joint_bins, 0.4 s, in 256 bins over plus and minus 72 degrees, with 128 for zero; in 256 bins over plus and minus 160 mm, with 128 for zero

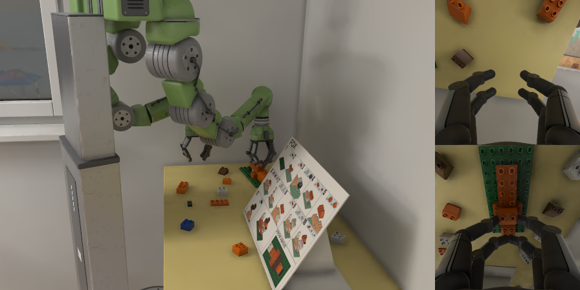R joints -27 27 14 66 117 144 162, 535 8 73, -3 -12 -99, 97 -24 0, 25, tips 18 -19 146, 18 21 146, -18 6 141, -18 -4 140. L joints -1 -54 76 84 49 -133 36, 343 194 74, -1 0 -100, -97 25 1, 42, tips 19 29 147, 18 -29 147, -18 -29 147, -18 28 146. Torso joints 687. Base. Camera -354 -1172 654, 48 82 -33, 87 -50 1

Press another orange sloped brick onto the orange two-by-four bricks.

128 129 126 128 131 124 131 19 128 128 128 128 128 128 128 128 128 128 128 128 128 128 128 128 128 128 128 84 128 128 128 128 128 128 128 128 128 128 128 128 128 128 128 128
